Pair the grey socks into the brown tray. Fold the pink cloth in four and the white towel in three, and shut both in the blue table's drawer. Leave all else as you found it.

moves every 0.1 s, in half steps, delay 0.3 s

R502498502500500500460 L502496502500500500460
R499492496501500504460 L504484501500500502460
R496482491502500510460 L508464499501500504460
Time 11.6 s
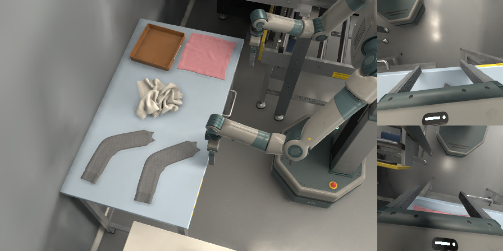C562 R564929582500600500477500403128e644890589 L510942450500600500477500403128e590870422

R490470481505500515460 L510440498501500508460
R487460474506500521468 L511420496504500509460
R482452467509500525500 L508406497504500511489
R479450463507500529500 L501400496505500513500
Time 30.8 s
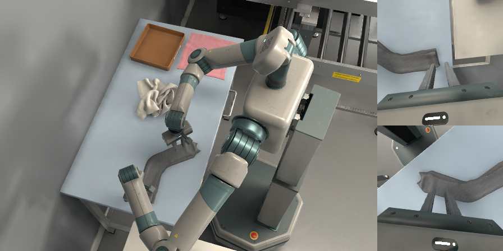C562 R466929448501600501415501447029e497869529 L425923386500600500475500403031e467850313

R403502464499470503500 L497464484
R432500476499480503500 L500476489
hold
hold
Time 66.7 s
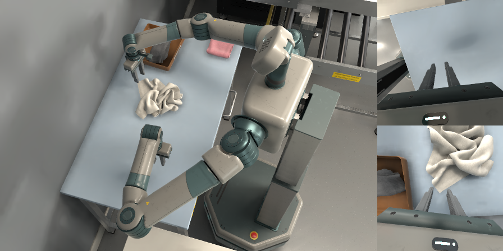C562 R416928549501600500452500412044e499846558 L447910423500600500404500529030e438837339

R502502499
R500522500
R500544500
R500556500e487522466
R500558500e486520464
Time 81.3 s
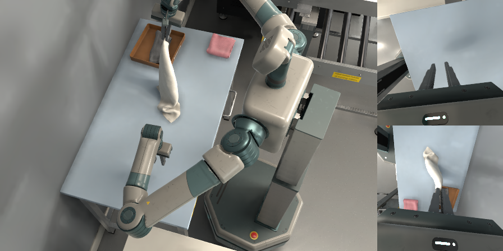C562 R456846543484599505406483529005e530801593 L447909423500600500404500529030e438837339

hold
hold
L506506528502496499514
L511514559504494500500
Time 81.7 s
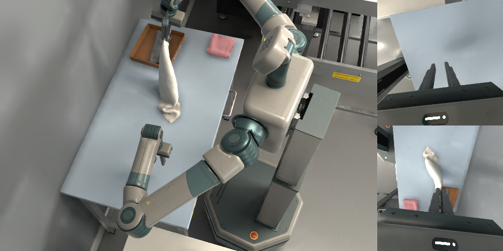C562 R456846543484599505406483529005e530801593 L447909423500600500404500529030e438837339

L515526598508492499500
L519532625510490498500
L522536642512488497500
L523538650513486499500
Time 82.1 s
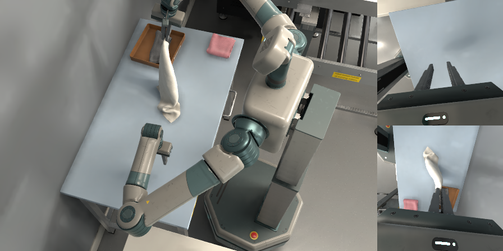C562 R456846543484598506406483529005e530801593 L448911428500600501404500528044e436840345

L524538651514486498500
L524540651514488498500
L522538652514488498500
L522540652514488498500e503550625
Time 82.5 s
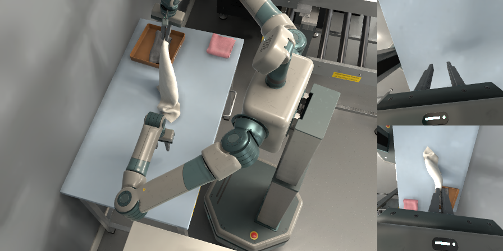C562 R456846543484599505406483529005e530801593 L450916446501600506403500523044e433848359

L523540650514486498500
L521538646513488501500
L520532629513488501500
L516526605511490500500
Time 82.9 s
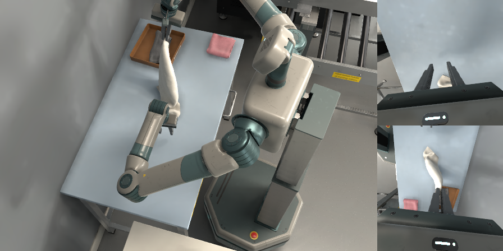C562 R456846543484599506406483529005e530801593 L454923472503599513401501515044e432858383

L510516568
L505508535
hold
hold
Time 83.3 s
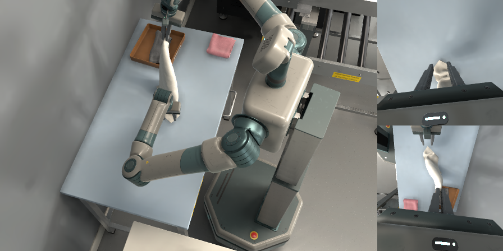C562 R456846544484599505406483529005e530801593 L457928492502598519400500509044e435864397

hold
hold
hold
hold
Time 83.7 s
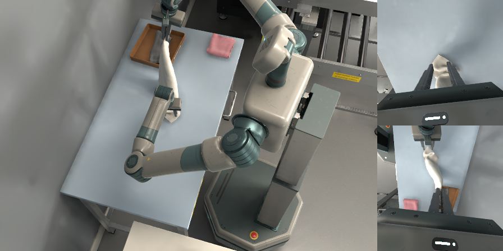C562 R456846543484598505406483529005e530801593 L457929495502598520400501508044e435864399

hold
hold
hold
hold
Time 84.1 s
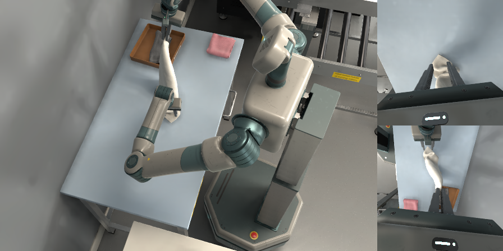C562 R456846543484599505406483529005e530801593 L457929495502598520400500508044e435864398

hold
L504520498501494502500
L504542500501490502500
L507556501500488500500
L506556499500490500500
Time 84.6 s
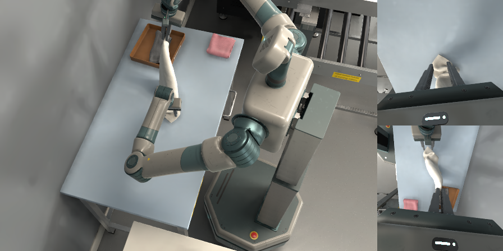C562 R456846543484599505406483529005e530801593 L457929495502598521400500508044e435865398

L504548500
L504542498
L501530497
L501516497
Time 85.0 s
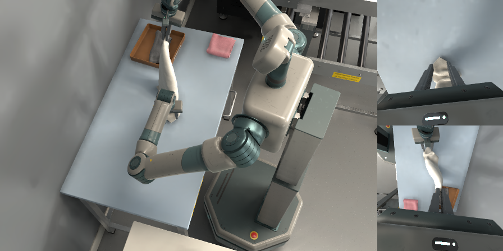C562 R456846543484599505406483529005e530801593 L457938495501598520400500502044e438869398

hold
hold
hold
L501506497500500500490
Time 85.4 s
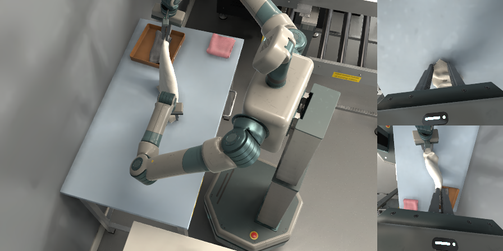C562 R457846543484598505406483529005e530801593 L458941495500598521400500502044e439871398

L501506497500500500490
L503506497499500498490
L503506497499500498490
L503506497499500498490
L503506497500500500490
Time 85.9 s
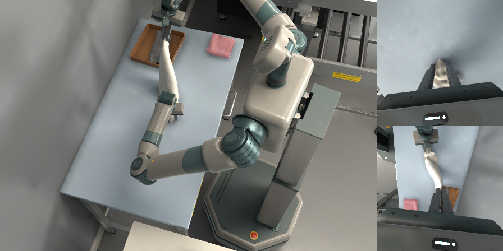C562 R456846543484599505406483529005e530801593 L457941495500598521400499502024e439871398

L503506497500500500492
L503506497500500500493
L503506497499500498493
hold
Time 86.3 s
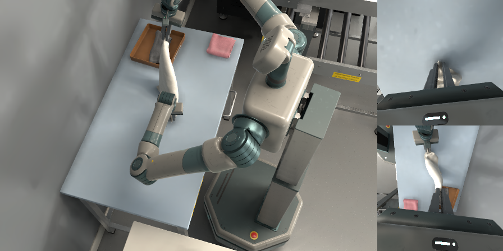C562 R456846543484598505406483529005e530801593 L457941495500598521400499502014e439871398

hold
hold
hold
hold
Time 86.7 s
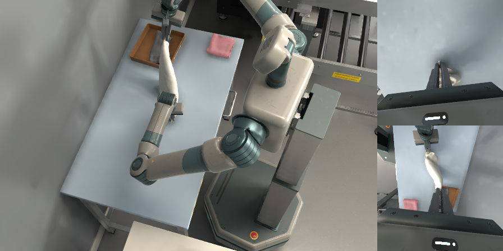C562 R456846543484598505406483529005e530801593 L457941495500598521400500502007e439871398

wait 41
R502500499 L500492489
R503502501499500498500 L496474480497502499500
R504508505 L488448468496506500500
R507510506498500496500 L479420459494508501500
R508514508498500495500 L475398450492510501500e459434472
R508516508497500493500 L471386441492510501500e455422468
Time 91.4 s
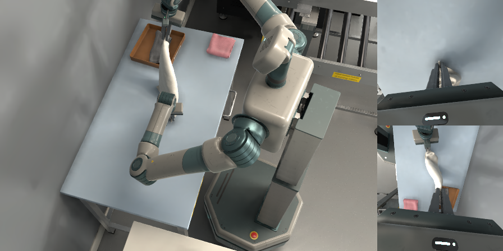C562 R456846544484599505406483529005e530801593 L457940494501598520400500502006e438870397

R509520509497500493500 L470376437492512501500
R509520509499500492500 L468372433490512502500
R509522511499500492500 L467370431489512500500
R511522510 L466372430489512500500
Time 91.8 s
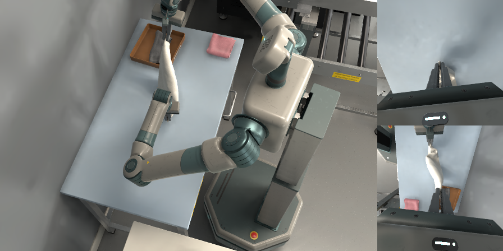C562 R457849545487599504405486529005e531803593 L453925487501599517400499507006e432859392

R511526510499500494500 L465378426489512500500
R510528513498500495500 L463388422491512500500
R510530513498500495500 L462404420492512501500
R510534513498500495500 L461418419492510501500
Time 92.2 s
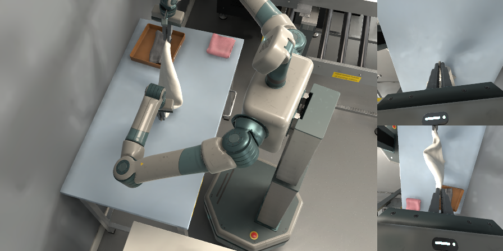C562 R458852547490599503405490529005e532804594 L448908478501599513401499513006e428849387

R510536513499500494500 L461434417492510501500
R511538515499500494500 L461442417492508501500
R510540517 L460450415494508501500
R510542517498500496500 L461456412494508501500
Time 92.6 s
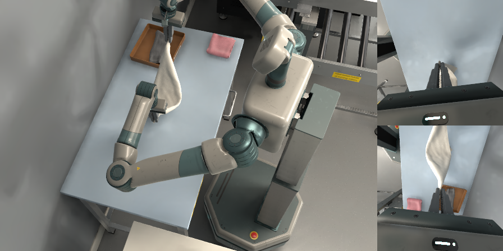C562 R460857549494600502404493529005e533808595 L442891465500600508402499519006e425836376

R510544517498500496500 L460458411494508501500
R511544515498500496500 L460460411494508501500
R511544515498500496500 L458462411494506501500
R511544515500500496500 L459462413494506501500
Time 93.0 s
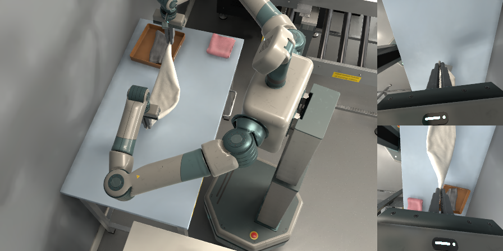C562 R461864552496600501404496529005e535811596 L435883452500600505403499524006e426830364

R509538516500500496500 L462464420494506501500
R508532514 L470468432494506501500
R507522510499500498500 L481478452
hold
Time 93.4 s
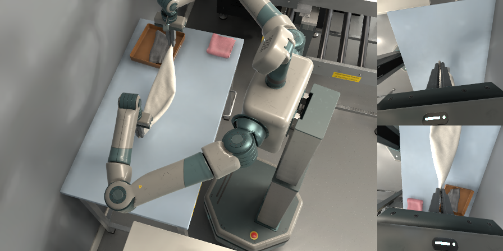C562 R462871554499600501404498529005e536815596 L428878438500600502404500527006e429826352

hold
hold
hold
hold
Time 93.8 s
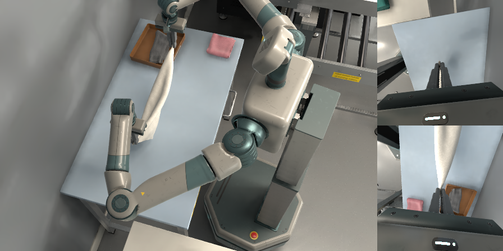C562 R463874556500600500404500529005e537816597 L425875431500600500404500529006e431824348

R504498498 L502498499
hold
L503498501
R504498498
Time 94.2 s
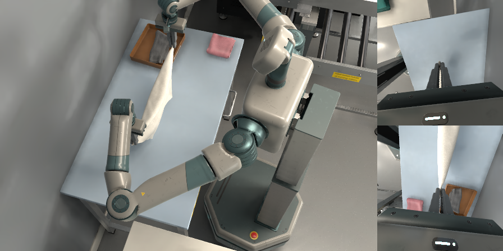C562 R463874556500600500404500529005e537817597 L425875431500600500404500529006e431824348

hold
hold
hold
hold
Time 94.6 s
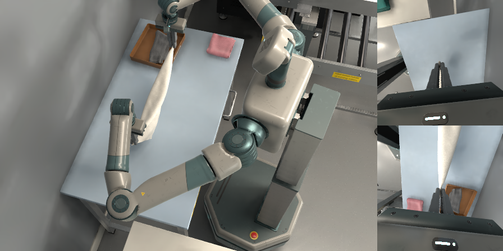C562 R463874556500600500404500529005e537817597 L425875431500600500404500529006e431824348

hold
hold
hold
hold
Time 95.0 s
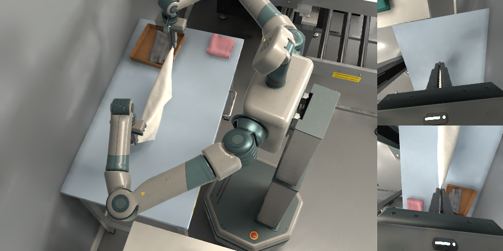C562 R463874556500600500404500529005e537817597 L425875431500600500404500529006e431824348

hold
hold
hold
hold
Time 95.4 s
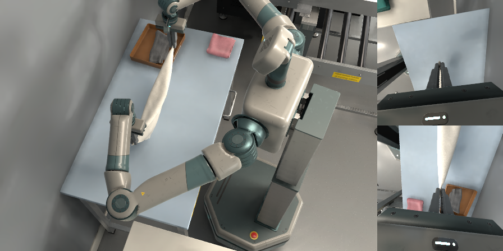C562 R463874556500600500404500529005e537817597 L425875431500600500404500529006e431824348

hold
hold
hold
hold
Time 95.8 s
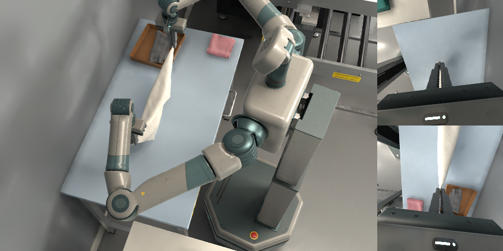C562 R463874556500600500404500529005e537817597 L425875431500600500404500529006e431824348

hold
hold
hold
hold
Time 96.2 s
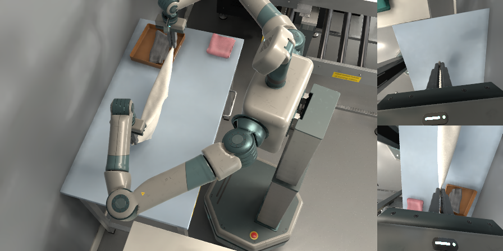C562 R463874556500600500404500529005e537817597 L425875431500600500404500529006e431824348

hold
hold
hold
hold
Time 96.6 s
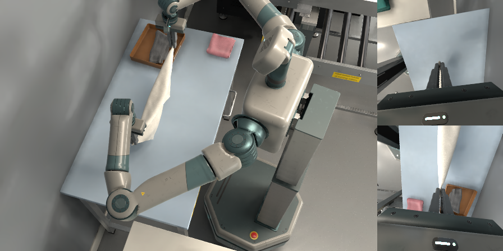C562 R463874556500600500404500529005e537817597 L425875431500600500404500529006e431824348

hold
hold
hold
hold
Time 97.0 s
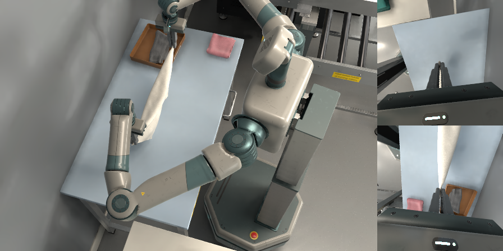C562 R463874556500600500404500529005e537817597 L425875431500600500404500529006e431824348

hold
hold
hold
hold
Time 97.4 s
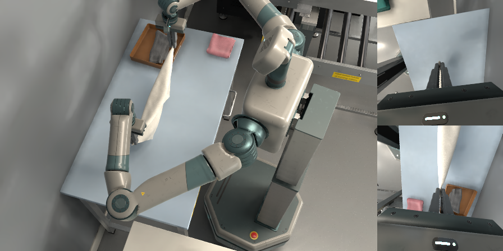C562 R463874556500600500404500529005e537817597 L425875431500600500404500529006e431824348

hold
hold
R524518494e511504504 L522518495e503504492
R544540487 L544540487
R572568479 L571568477
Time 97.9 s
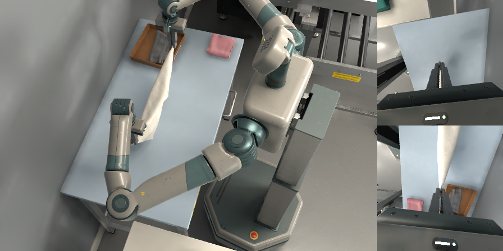C562 R463874556500600500404500529005e537817597 L425875431500600500404500529006e431824348

R589588473 L589588473
R595602473 L593602472
R591610473 L591610473
R585612475 L584612473
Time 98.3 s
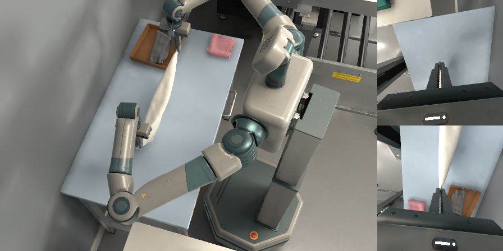C562 R469881554500600501404499529005e541818598 L431881429500600500404500529006e432825346

R581614475e548554505 L581614475
R579614476 L579614476
R579614476 L579614476
R577614477 L579612476
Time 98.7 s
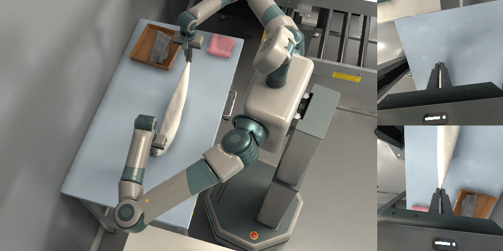C562 R484900550500600500404499529005e552829601 L446900425500600499404500529006e437836341

R575612477 L575610477
R567606479 L567606479
R560598482e532546492 L560598482
R550588484e525538491 L550588484
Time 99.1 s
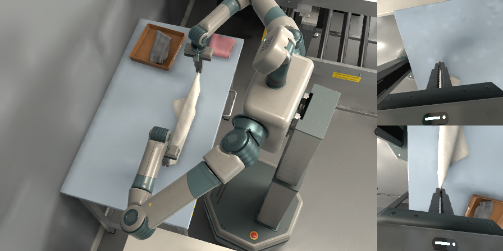C562 R494915546500600500404500529005e558835601 L456916422500600499404500529006e440843339

R540576487 L541574488
R529552491 L529552491
hold
hold
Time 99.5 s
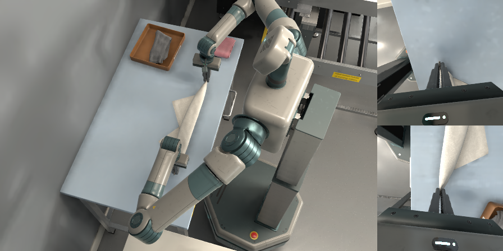C562 R504932544500600500404500529005e564844599 L466932419500600499404500529006e446854337

R504502498
hold
hold
hold
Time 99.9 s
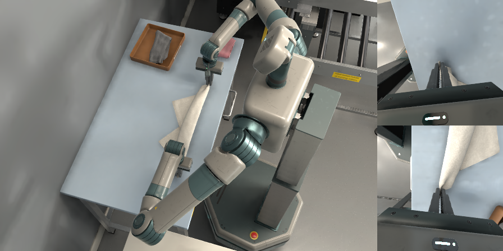C562 R505936543500600500404500529005e566846599 L467936418500600500404500529006e447856337

hold
R500498500
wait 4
L502498499500500500531
hold
hold
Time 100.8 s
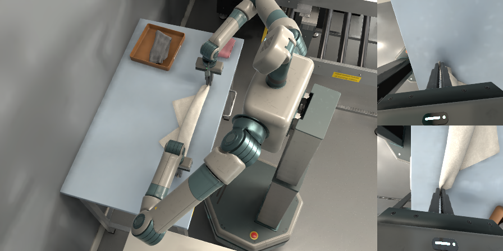C562 R505936543500600500404500529005e565846599 L467936418500600500404500529006e447856337

hold
L494488507500502500500
L484468523500504500500
L472446550501510502500
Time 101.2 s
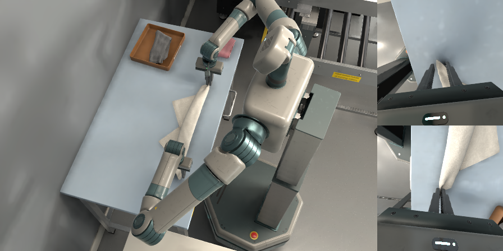C562 R505936543500600500404500529005e565846599 L467936418500600500404500529037e447856337

L466432581501516502500e444486582
L471438612500526500500
L481456633500534500500
L493476646500540500500
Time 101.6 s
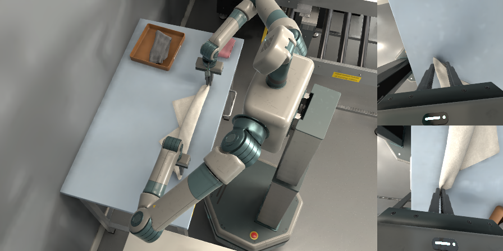C562 R505936543500600500404500529005e565846599 L465931422500600500405500532037e445855339

L500488653500544500500
L506494655500544500500
L507496657500546500500
L507498657501546502500
